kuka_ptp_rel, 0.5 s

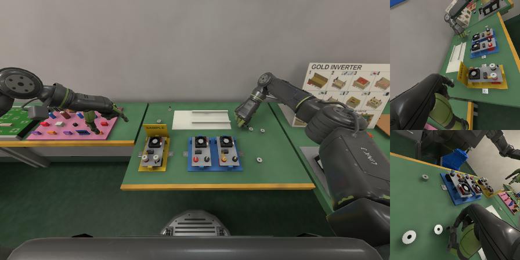R joints 80 30 -87 43 119 -99 -115, 534 -239 9, 0 0 -100, -63 78 0, 6, tips 18 29 107, 18 57 109, 6 44 65, -10 41 58, -21 41 52. L joints 81 80 -71 111 108 -66 -25, 419 304 146, 0 0 -100, -58 82 0, 59, tips 15 4 124, 15 -97 125, 7 -44 74, -10 -40 66, -21 -39 59. Torso joints 340. Base. Head 0 50. Camera 100 1 500, 64 0 -77, 0 -100 0

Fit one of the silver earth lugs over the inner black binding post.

R: PTP_REL {A1 0.98, A2 20.06, A3 0.67, A4 41.62, A5 1.40, A6 20.65, A7 35.22}
R: GRIP(0.0)
R: SET_middle({middle_x 0.0, middle_y 1.0, middle_z 0.5})
L: PTP_REL {A1 -0.04, A2 -0.05, A3 -0.02, A4 -0.10, A5 0.01, A6 0.01, A7 -0.07}
L: GRIP(59.4)
